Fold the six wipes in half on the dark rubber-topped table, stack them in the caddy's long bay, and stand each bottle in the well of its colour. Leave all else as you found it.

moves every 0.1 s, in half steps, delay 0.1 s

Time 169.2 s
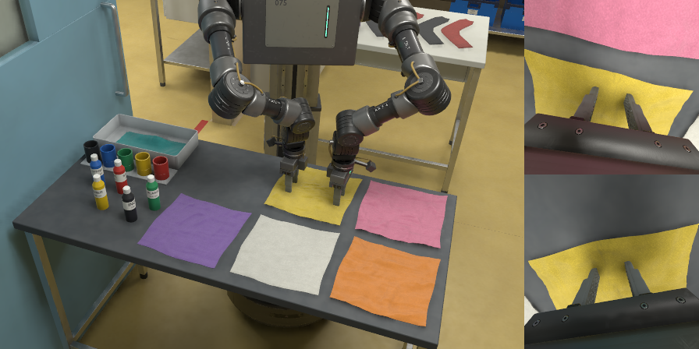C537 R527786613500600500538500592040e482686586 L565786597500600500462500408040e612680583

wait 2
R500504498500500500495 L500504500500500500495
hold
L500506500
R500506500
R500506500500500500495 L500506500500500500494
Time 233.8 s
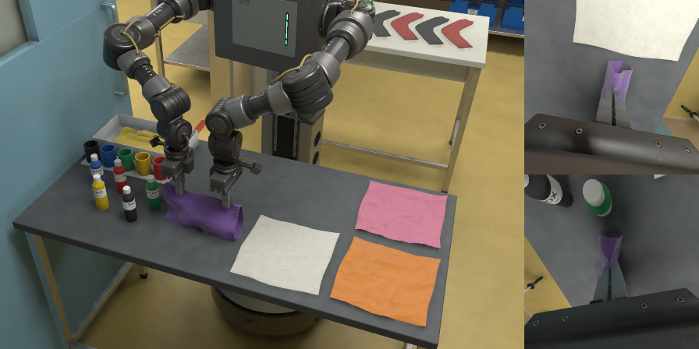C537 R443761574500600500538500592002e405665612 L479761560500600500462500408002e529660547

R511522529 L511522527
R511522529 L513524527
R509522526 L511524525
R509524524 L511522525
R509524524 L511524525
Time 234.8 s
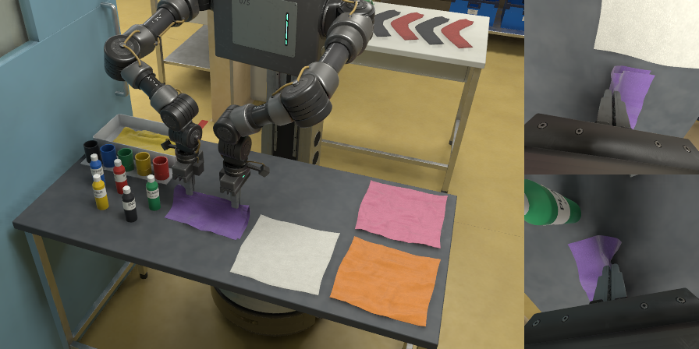C537 R449773587500600500538500592002e404675615 L484773572500600500462500408002e529669549

R509526524 L510526522
R508526522 L510528522
R508526522 L510528522500498500500
R508526522e505516503 L510526520
R506526520e506514501 L509524518
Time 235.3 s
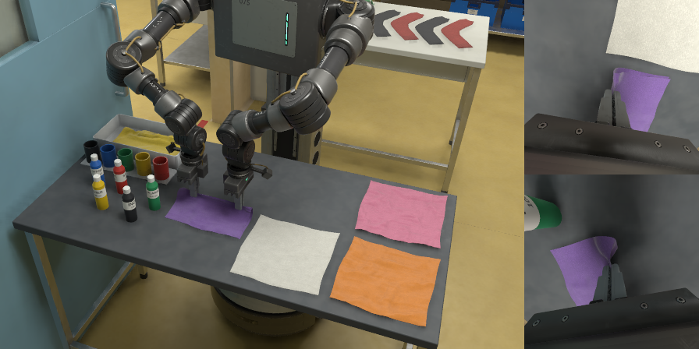C537 R451779592500600500538500592002e404680617 L487779578500600500462500407002e529675550

R505522515 L507522514
R504516511 L506518511
R502510509 L505510507
R501506504
hold
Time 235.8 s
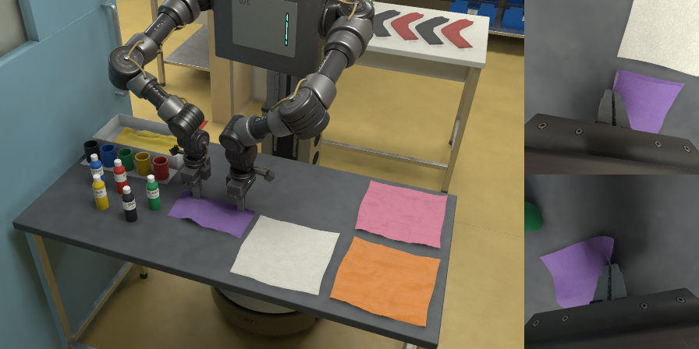C537 R452784596500600500538500592002e405683617 L488784582499600500463500407002e529679552

hold
hold
R498492498 L500494498
R497484495 L501484496
R495470493500498500500 L499470496500498498500
R495460493500496500500 L499458494e498464491
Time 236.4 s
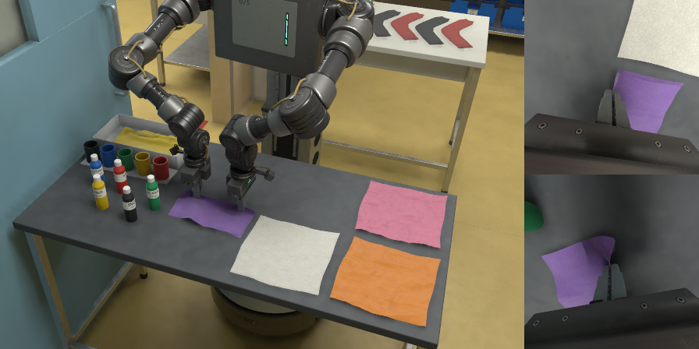C537 R452782595500600500538500593002e404681617 L488782581500600500463500407002e529677551

R496450491 L500450492500496500500e498460491
R496446489500496502500 L501448494e500456490
R498446491 L501446494500496500500e502458490
R497444493502496500500 L501444496500496498500
R497444495502496500500 L500444500500496498500
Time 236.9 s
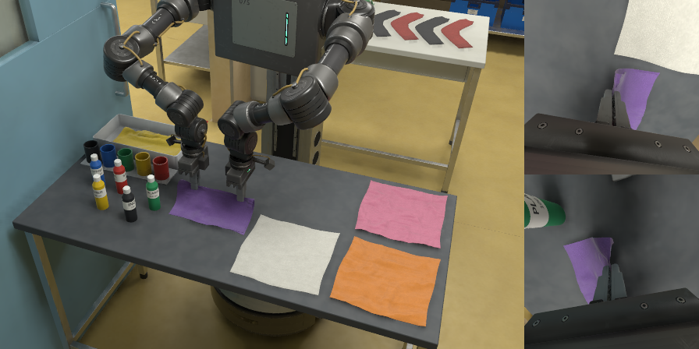C537 R452770593500600499535501594002e402672615 L488770580499600500465500406002e529667548

R498444498502496500500 L502444502
R500444500500496500500 L502444502498496500500
R502444502500496500500e497444493 L505446505
R501444504500496502500e500432492 L505444507500496500500
R501444504500496502500e504438493 L506446509500496498500
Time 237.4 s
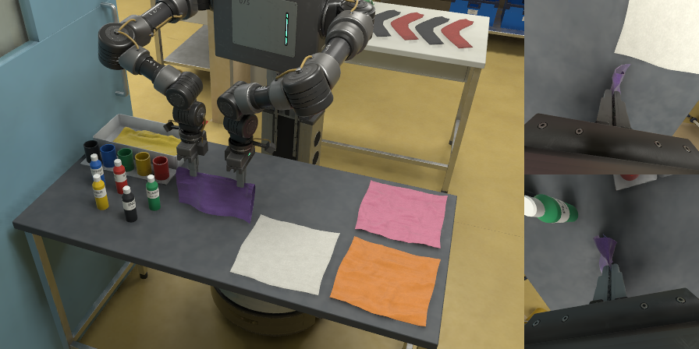C537 R452758593500600500532500595002e401663614 L488758580500600500468500405002e530659547

R504446509502496500500e501448496 L508446512500496498500
R504446511502496500500e498452500 L507446516
R504448513500496500500e502446500 L509448518500496500500
R506446513500496500500e504434501 L509446518
R507448514e506440501 L509450516500496498500
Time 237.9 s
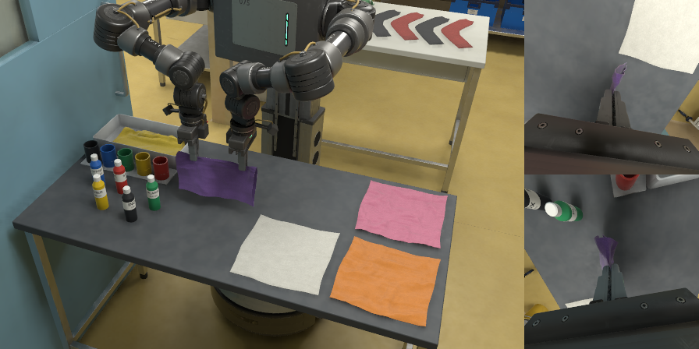C537 R452744595500600500529500596002e401649614 L489744584500600500470500404002e530649547

R507454516502496500500e504456503 L509456516e495450507
R504466511 L507466514500498498500e489450512
R500476508 L504476511e492456511
R499488504 L503488507500498500500
R500496502 L502496502
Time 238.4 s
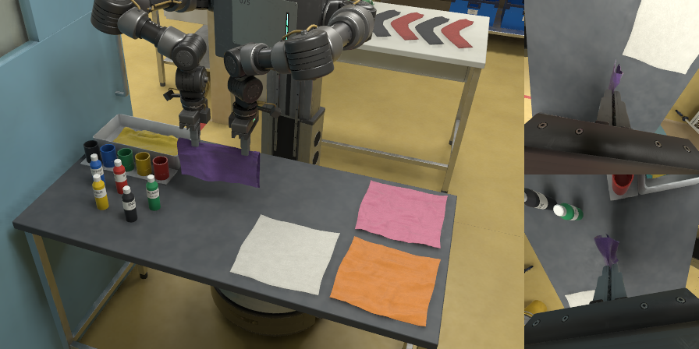C537 R454734597500600500527500596002e402639614 L491734587500600500473500404002e529638548

hold
hold
hold
hold
B499500496
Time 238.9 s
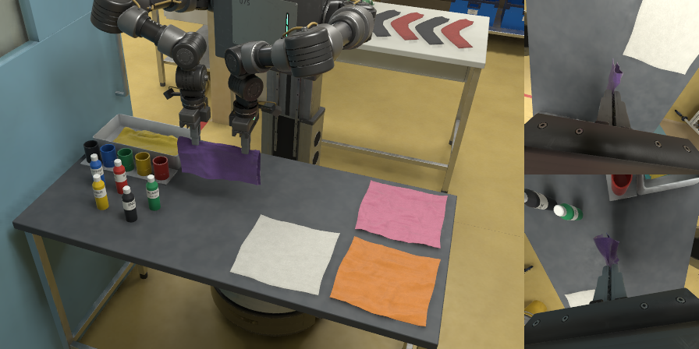C537 R454734598500600500527500596002e402639615 L491734587500600500473500404002e529637549

B498500487
B496500474
B495500463
R495500505 L497500504 B493500452
B492500444
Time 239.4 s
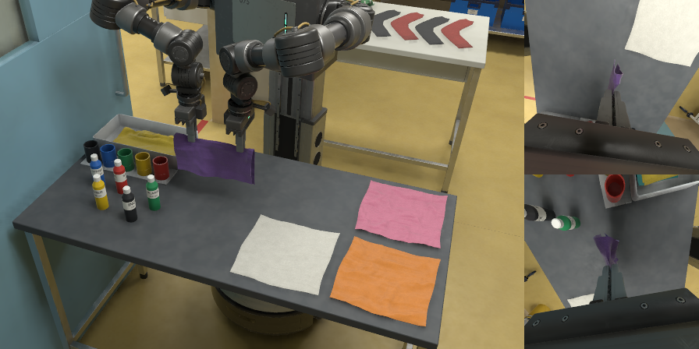C537 R450734603500600500533500594002e398639624 L486734590500600500467500406002e521637549

B490501436
B489501429
L502502502 B489501426
B489501423
R498502502 L500502502 B488501421
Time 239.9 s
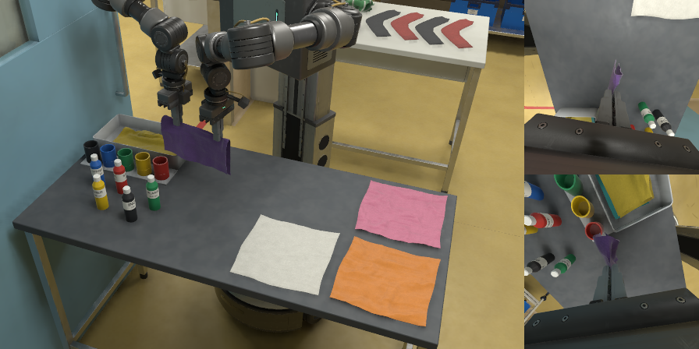C537 R435733629500600500557500582002e391639667 L466733607500600500443500418002e486637560

B488501420
R500500502 B488501422
B489501426
B489501432
B490501439
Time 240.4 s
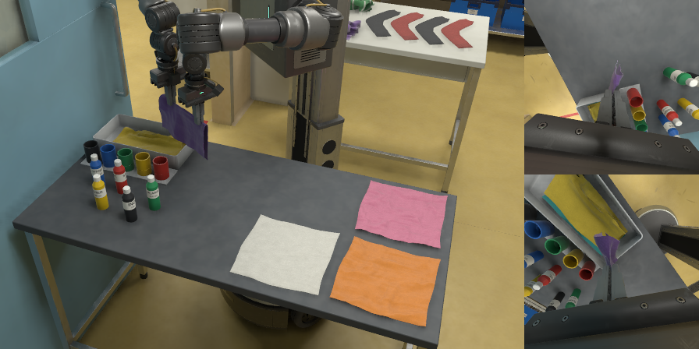C537 R428734658500600500576500564002e394639701 L452734628500600500424500435002e462637575

B492500448
L503502496 B494500457
B495500467
R498502498 L501502496 B497500477
B499500489
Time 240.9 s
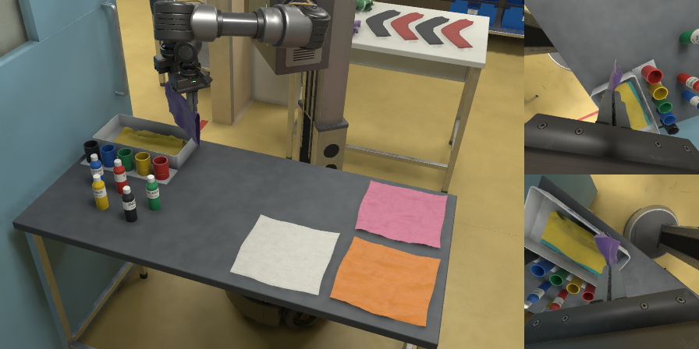C537 R427733678500600500587500549002e403639727 L446734645500600500413500451002e446637590

R501500496
L501502496
R500500498
hold
L502500500
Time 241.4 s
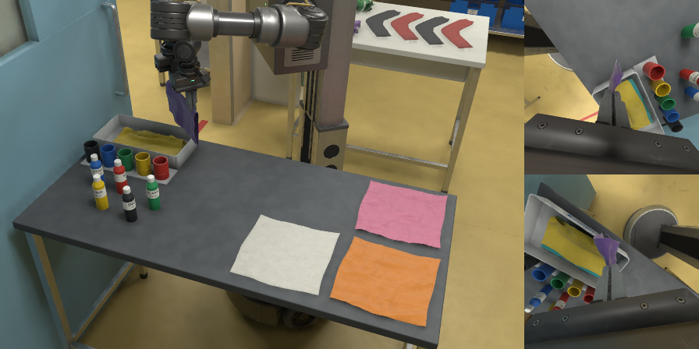C537 R428734680500600500588500547002e404639729 L446734646500600500412500453002e444637592

hold
hold
hold
L500500500
R500500500
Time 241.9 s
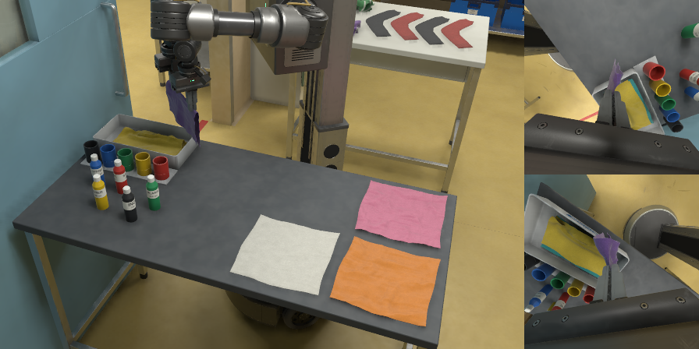C537 R428734680500600500588500547002e404639729 L446734646500600500412500453002e444637592

R494500501500496500500 L497500504500496500500
R485500501500492500500 L495500505500492500500
R469500502500486500500 L487500512500486500500
R455498503500480500500 L480500518500480500500
R446498504500474500500 L475498522500474500500
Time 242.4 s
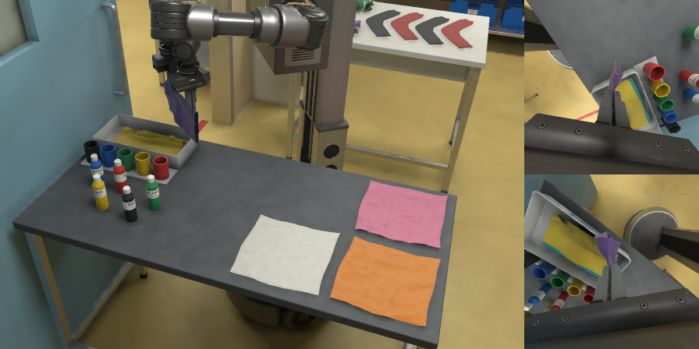C537 R425734680500600500585500552002e403639730 L445734647500600500415500448002e444637593

R444500503500472500500 L473498523500472500500
R445500501500472502500 L475500524500472500500
R447500500500474502500 L475502524500474500500
R447502500500474500500 L475502526500474500500
R447504500500472500500 L472502527500472500500
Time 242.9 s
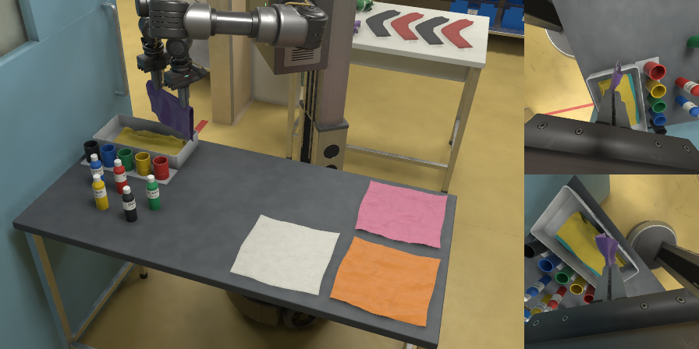C537 R410734680500600500570500571002e403638735 L438734653500600500430500429002e442639599

R447504500500472500500 L470502527500472500500
R449504498500472502500 L470504527500472500500
R450504496500474502500e502494490 L472506527500472500500
R450504496500472502500e503494486 L472506527500472500500
R452504497500472502500e503496486 L470506529500474500500
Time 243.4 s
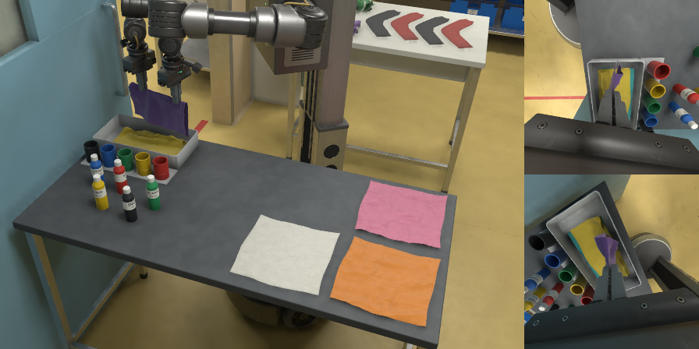C537 R397735680500600500551500586002e403637733 L430735660500600500449501414002e440641606

R452506497500474502500 L468506528500474500500
R460506496500478500500 L473504523500478500500
R470504496500484500500 L480504518500482500500
R484502497500490502500 L490502510
hold
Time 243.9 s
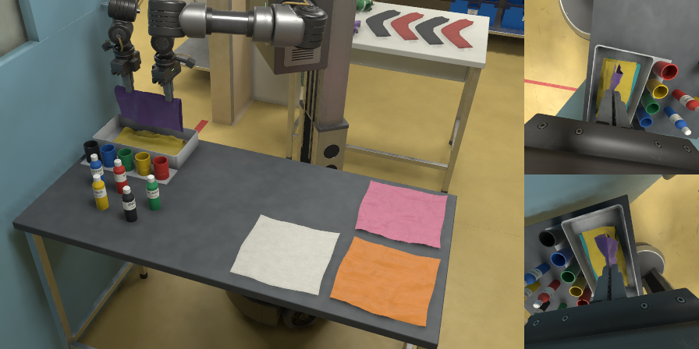C537 R388736679501600500535500594002e403638731 L424736665501600500465501406002e439643611

hold
hold
hold
R500500502
hold
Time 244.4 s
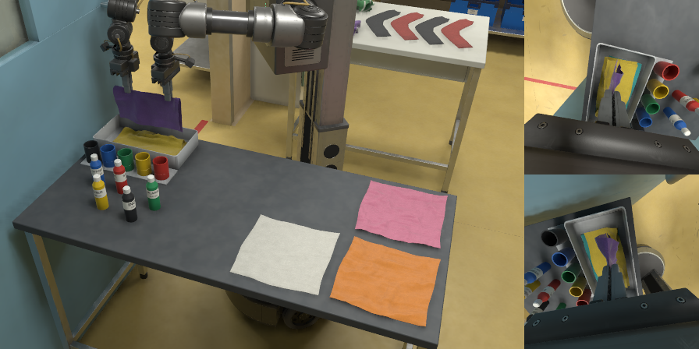C537 R387736679500600500533500594002e403638731 L424736666500600500466501406002e439643612

hold
hold
hold
hold
R500502502 L502504502
R501506504 L503506505
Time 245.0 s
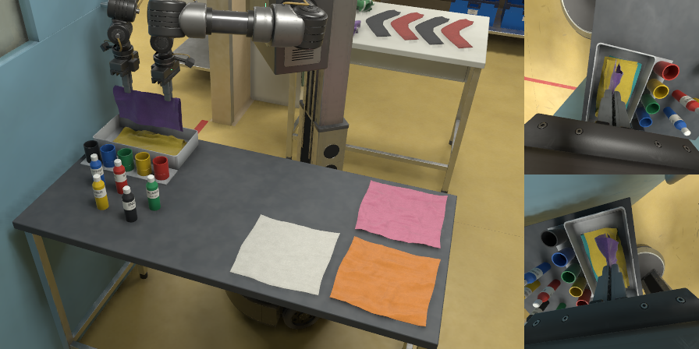C537 R387736679500600500534500594002e403638731 L424736666500600500466501406002e439643612

R502510509 L504510509
R504514511 L504512511
R505516515 L506518513
R505520517 L505520515
R505522517 L507524518e498510522
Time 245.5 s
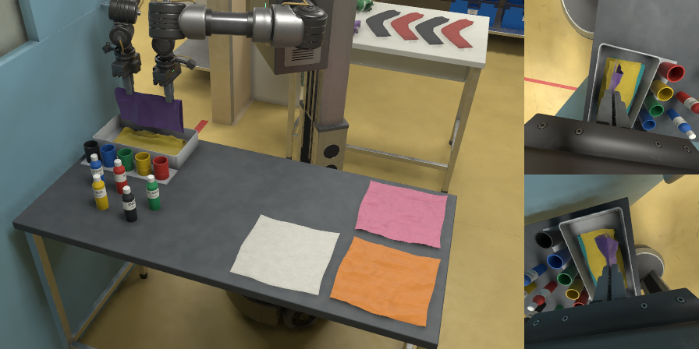C537 R388739681500600500534500594002e403639733 L424739668500600500466500406002e438645614

R507526518 L506524520e498510522
R506528520 L509526518
R508530520 L509528518
R505528517 L507530518
R504530511 L504532513
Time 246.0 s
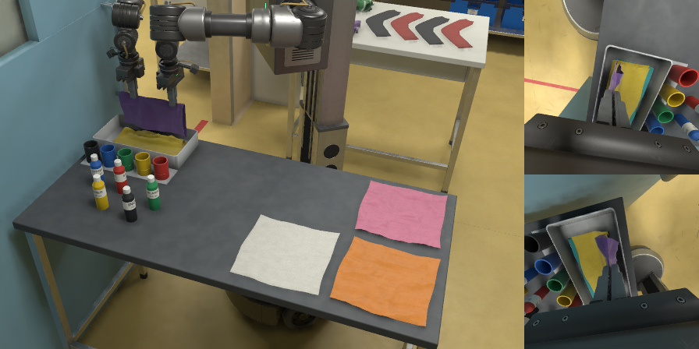C537 R390746686500600500534500594002e402644736 L426746673500600500466500406002e438649619

R500530500 L500530498
R495528485 L497528485
R491522474 L493522474500498502500
R491520472502500500500 L492520470
R491518472 L492518470
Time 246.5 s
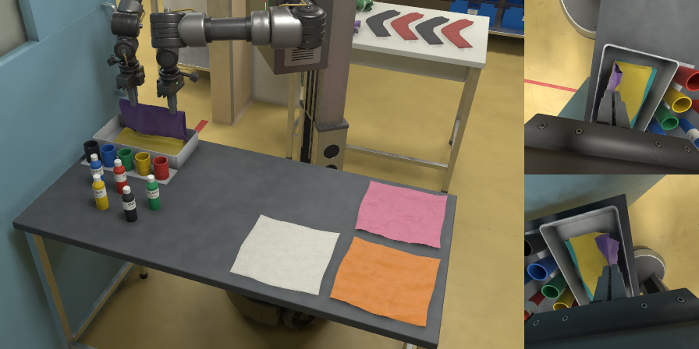C537 R389753683500600500534500594002e402650733 L425753670500600500467500406002e438655618

R491518474 L491518472
R491520474 L491520474
R489520475 L491520474
R491522474 L491522474
R491522474 L491522474
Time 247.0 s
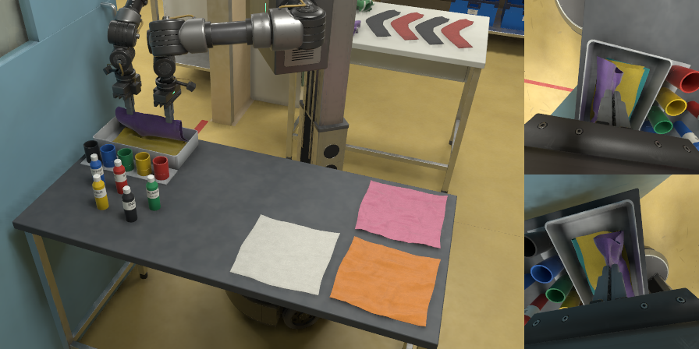C537 R387758677500600500534500594002e403654726 L423757664500600500467500406002e438658614

R491522474 L493524474
R491522476 L493522476
R493524476 L493524476
R491524476 L493524476
R491524476 L493524476
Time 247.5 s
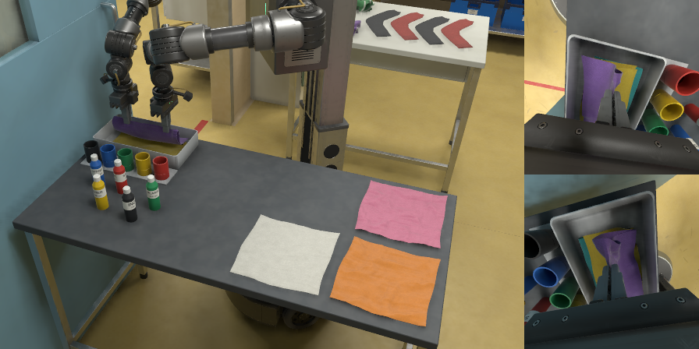C537 R385763671500600500534500594002e406659718 L421763658500600500467500406002e439662610

R491524476 L493524476e502508492
R492524478 L493524476
R492526480 L493526476
R492526480 L494526478
R494528480 L494528480
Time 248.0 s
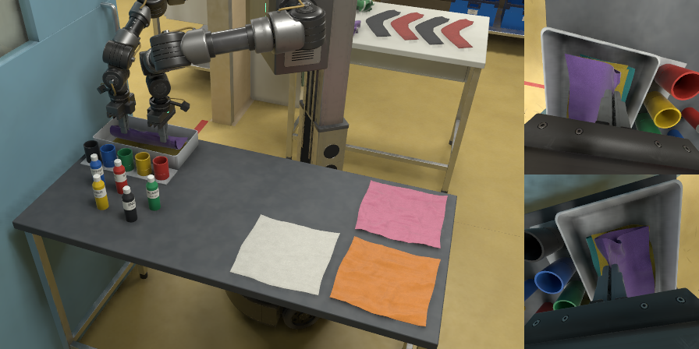C537 R382770665500600500534500594002e410667709 L419770652500600500467500406002e440666606

R494528480 L496528481498500500500
R493528482e524542470 L495530483
R494528487e524544470 L496528487
R496526489e526540473 L496526489
R496522491 L496520491
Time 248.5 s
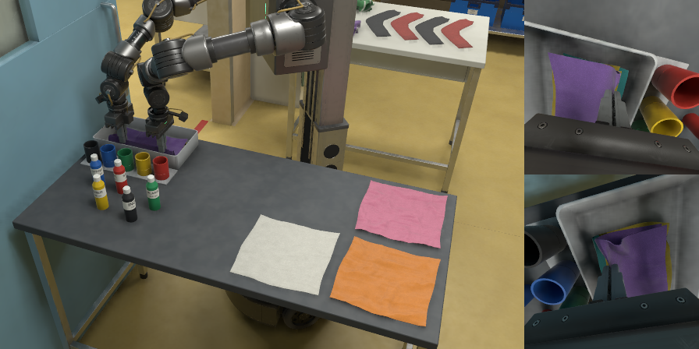C537 R381777661500600500534500594002e417676701 L417777648500600500467499406002e441670606

R497518493 L500518492
R499514496 L499514494
R499510496 L499510496
hold
hold
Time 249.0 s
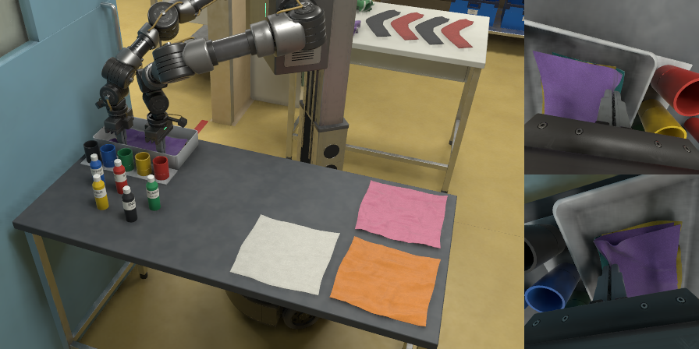C537 R381781659500600500534500594002e420681697 L417781646500600499467499406002e441673606

hold
R500500500500500500514 L500500500500500500514
hold
R500500500
hold
hold
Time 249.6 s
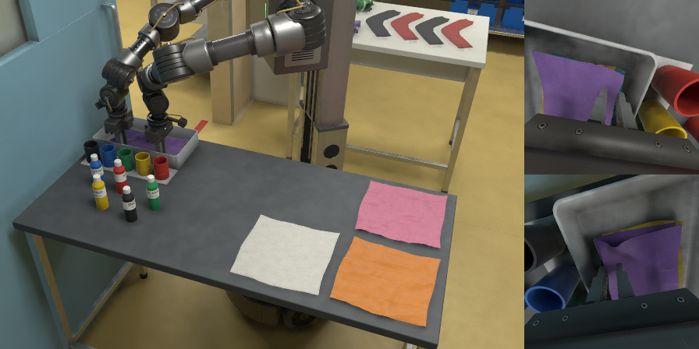C537 R380781659500600500534500594016e421681697 L417781646500600499467499406016e441673606

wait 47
R500498500 L502498500
R500488500 L500488500
R498476498 L500476498
R499462496 L498462498
R501452496500500500530 L499452496500500500530
R500444500 L500444498e497456485
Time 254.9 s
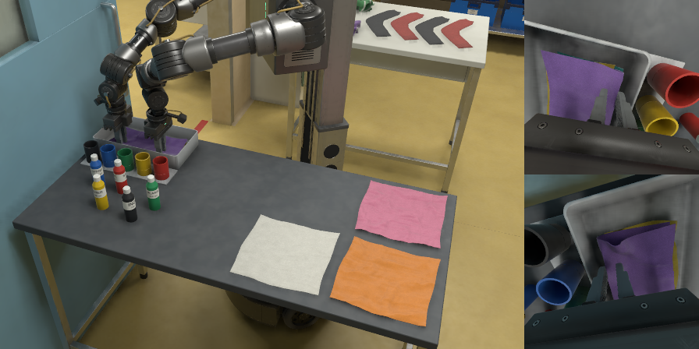C537 R380774659500600500534500594017e417675700 L417774646500600500467499406016e441668603

R502444502 L502444502e496454491
R505444507500500498500 L505446507e497456493
R508446510 L508448510e496462497
R511448516 L513448515
R517450518 L517450518
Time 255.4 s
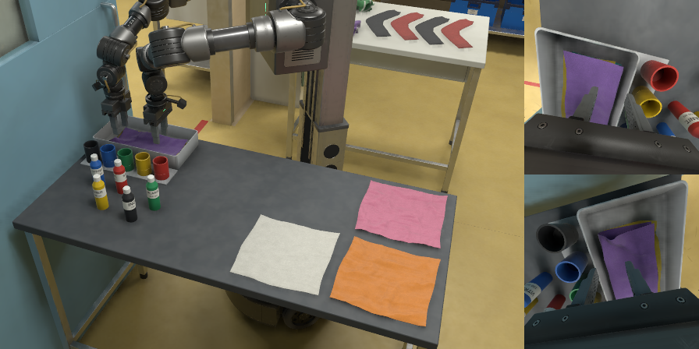C537 R381762660500600500534500594046e412666705 L418762647500600500467499406046e440660602

R522452523 L520452522
R524454523 L522454523
R520462520 L520464522
R515472515 L515472515
R509486508 L511486508
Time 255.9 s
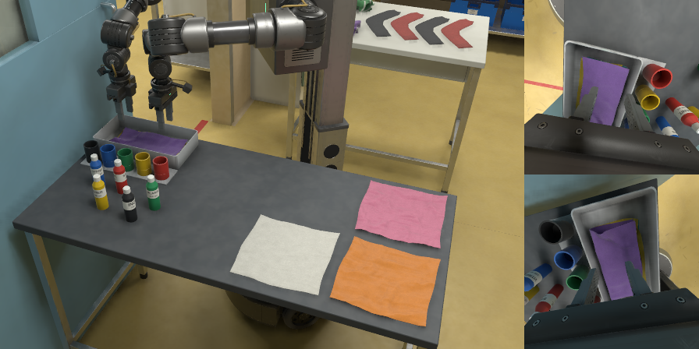C537 R386751665500600500534500594046e406656716 L422751652499600499467499406046e440652602

R504496503 L504494503
hold
hold
hold
R502498500498504500500 L501500496502504500500
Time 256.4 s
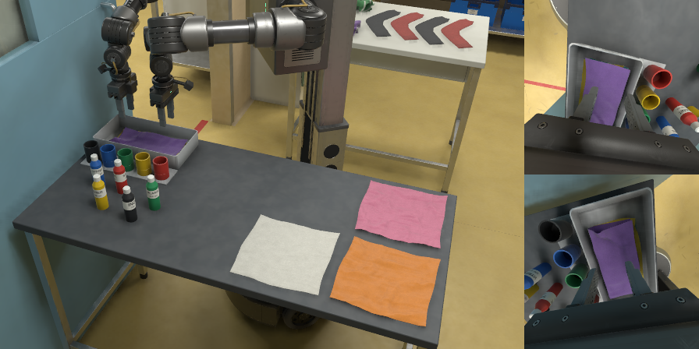C537 R387750666500600500534499594046e406655717 L423750653500600500467499406046e440651603

R502498500498508500500 L498498489502508500500
R502498500500514500500 L496496479500516500500
R502496500500520500500 L495494473500520500500
R504494501500526500500 L494494468500526498500e506482481
R505494503500530500500 L493494464500528498500e507480475
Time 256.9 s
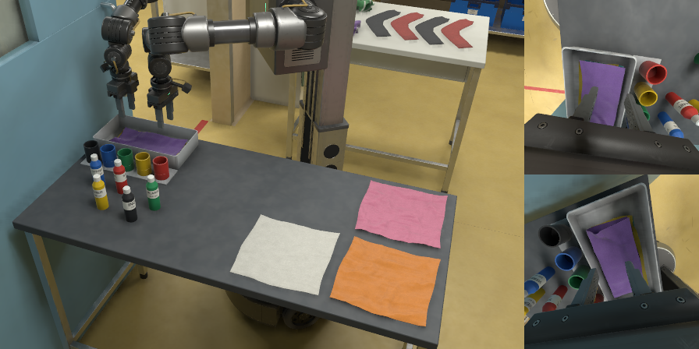C537 R387749666500600500544500590046e405655718 L422749649500600500456500410046e440650600

R508494502500530500500 L489494461500530500500e508482479
R508492500500530500500e499498504 L489494461500532500500
R510494500500530500500e498486500 L487494463500532500500
R508492500500532500500e498480498 L485492462500530500500
R512498500500532500500 L485496462500530500500
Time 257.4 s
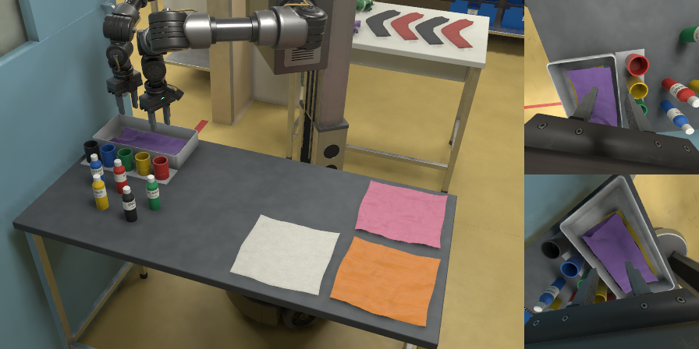C537 R389748666500600500566500575046e405655720 L419748640500600500434501425046e442645594

R513496498500530500500 L485496462500532500500
R515496499500530500500 L483496464500532500500
R515496497500530500500e500494500 L482498466500530500500
R515498497500532500500e499488496 L482498466500530500500
R515498495500532500500e501494496 L480498466500530500500
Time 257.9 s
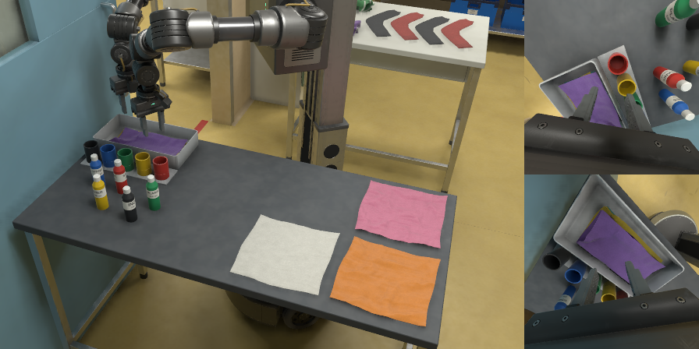C537 R392747666500600500583500555046e405654720 L415747631501600500417501445046e444643589

R518498493500530500500e499502496 L478498467500532502500
R520500494500530500500e499504496 L480502467500532500500
R520500492500530500500e502496492 L478500469500530500500
R520502490500532500500e504492489 L477500471500530500500
R521502488500532500500e504496491 L475500473500530502500e501506494
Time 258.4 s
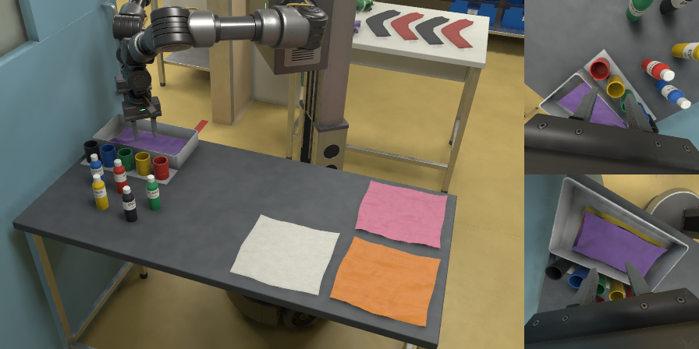C537 R397747664500600500595500531046e405653719 L410747622501600500405501469046e445641587

R521502488500530500500 L477502473500530500500e502516490
R518502489500526500500 L480504476500528500500e502516492
R516500491500524500500 L480502480500524500500e501510494
R512502492500518500500 L484500487500518500500e501510494
R511502494500512500500 L489500492500512500500e501512494
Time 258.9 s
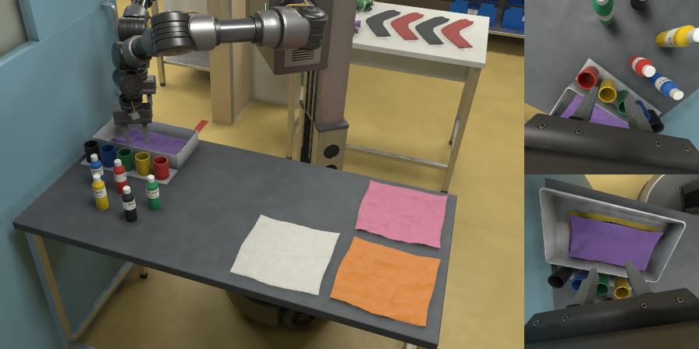C537 R401747661499600500600501507046e406654717 L404747616501600501400501493046e446644585

R507500497500506500500 L495500495498508500500
hold
hold
hold
R500500500 B500500502
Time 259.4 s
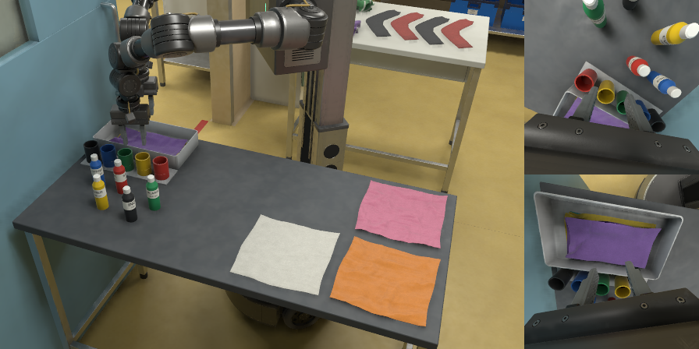C537 R402747661499600500600501504046e406655716 L403747616501600500400501497046e445644586

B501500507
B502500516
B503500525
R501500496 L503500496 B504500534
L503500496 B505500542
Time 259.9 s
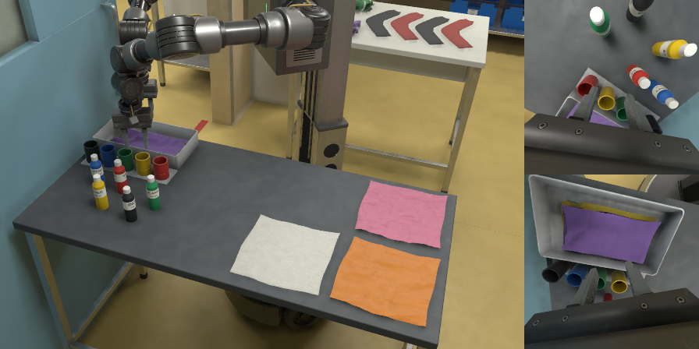C537 R403747654499600500600501509046e404655711 L407747609501600499400501491046e449644582

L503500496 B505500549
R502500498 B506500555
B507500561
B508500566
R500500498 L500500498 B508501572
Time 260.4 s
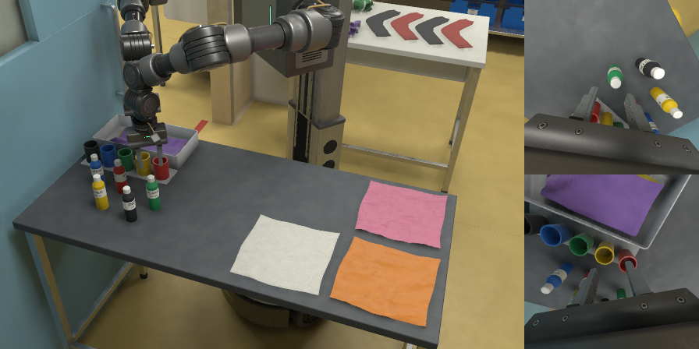C537 R410747627499600500596501529046e400655685 L423747584501600500404501472046e468644567

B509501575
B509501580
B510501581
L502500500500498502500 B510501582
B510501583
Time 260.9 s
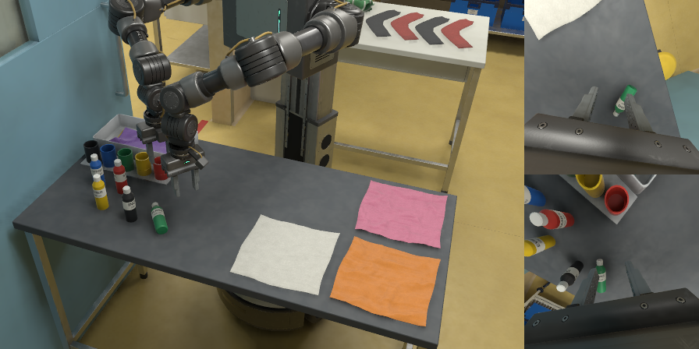C537 R429747592500600500583501556046e403655646 L454747555501600500416501445046e502644552

B509501583
B509501583
R502498500 B509501579
B509501577
L500498502 B508501572
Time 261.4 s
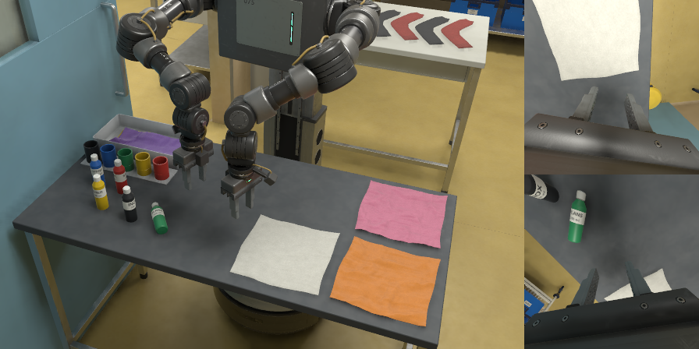C537 R459747564500600500562501578046e418655607 L494748536500600500438500422046e541644548

B508501569
B508501562
B507501557
R498500502 L498500500 B505501550
B505501543
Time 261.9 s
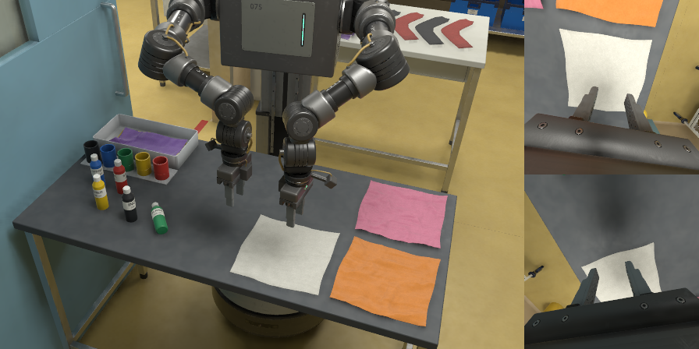C537 R487747549500600500542501591046e438655580 L528747530500600500458500409046e572644553

B504500535
L498498502 B503500527
B502500520
R498500502 L496498501 B501500511
L496500501500502500500
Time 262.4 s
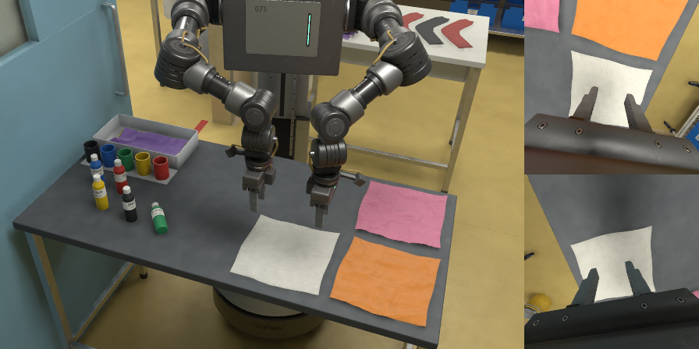C537 R501747544500600499532501595046e450655568 L544747530500600500468500405046e587644559

hold
hold
hold
R500500500
hold
